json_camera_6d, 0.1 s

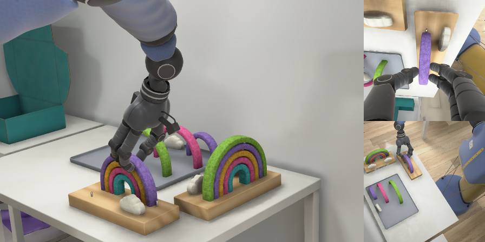R -110 83 1378, -28 77 57, -69 25 -68, 23, tips 0 -24 177, 15 21 178, -15 21 178. Camera 1389, -6 -96 -27
{"arm": {"position": [-0.110, 0.083, 1.378], "rotation": [0.664, 0.587, -0.462, -0.693, 0.251, -0.676], "gripper": 0.023, "thumb": [0.000, -0.024, 0.177], "index": [0.015, 0.021, 0.178], "middle": [-0.015, 0.021, 0.178]}}

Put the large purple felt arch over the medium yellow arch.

{"arm": {"position": [-0.110, 0.084, 1.379], "rotation": [0.664, 0.587, -0.463, -0.693, 0.251, -0.676], "gripper": 0.028, "thumb": [0.000, -0.027, 0.177], "index": [0.015, 0.024, 0.178], "middle": [-0.015, 0.024, 0.178]}}
